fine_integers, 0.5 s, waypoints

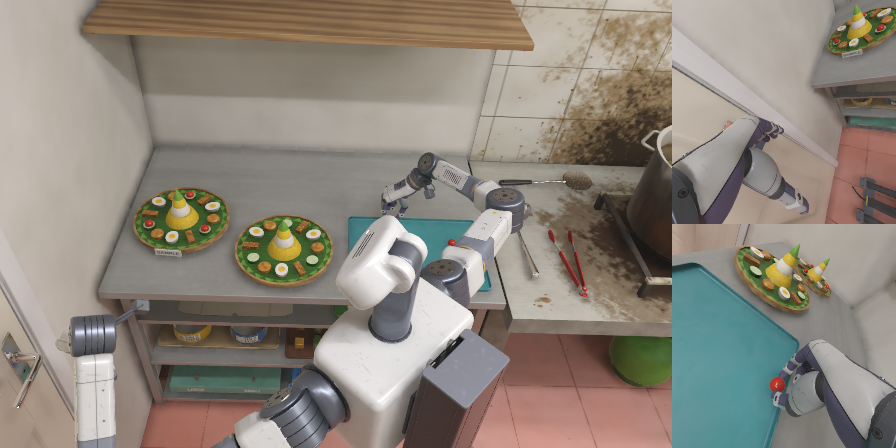R 481 -581 42, -1 0 -100, 72 70 0, 10, tips 15 29 125, 15 63 126, 6 44 70, -10 41 62, -21 40 56. L 492 385 245, 0 0 -100, -100 0 0, 96, tips 15 12 123, 21 -106 124, 4 -106 125, -13 -107 122, -28 -104 102. Base. Camera -299 550 1268, 49 -54 -68, -72 -70 4
48073,-58119,4193,-12162,-28896,11,996,1515,2868,12460,1535,6329,12578,646,4398,7016,-951,4084,6188,-2102,3995,5625,49165,38532,24508,22218,-22207,-8,9600,1501,1197,12309,2111,-10565,12424,398,-10619,12530,-1256,-10691,12154,-2815,-10436,10223,0,0,0

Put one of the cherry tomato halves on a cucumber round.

59801,-41364,7730,-14918,-27541,19,0,1529,3387,12378,1522,5919,12438,640,4387,6971,-961,4027,6205,-2080,4019,5625,49161,38584,24487,22218,-22206,2,9600,1499,1197,12309,2112,-10565,12424,398,-10619,12530,-1257,-10691,12154,-2816,-10436,10223,-3,4,2
